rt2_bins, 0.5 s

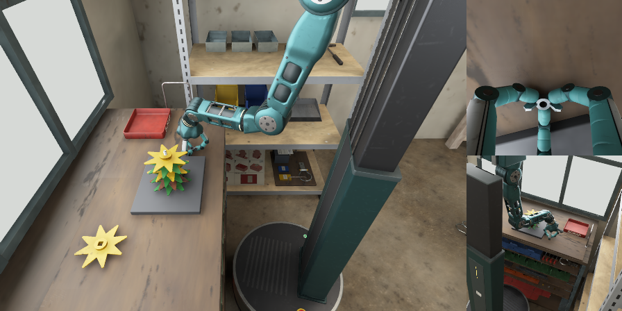R 466 -116 810, 0 0 -100, -81 59 0, 18, tips 0 -18 136, 14 8 136, -15 9 136. Base. Camera 118 628 1518, 17 -72 -67, -97 -23 0

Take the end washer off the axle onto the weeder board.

0 128 128 178 128 128 130 171 128 115 131 141 135 132 115 136 132 128 128 128
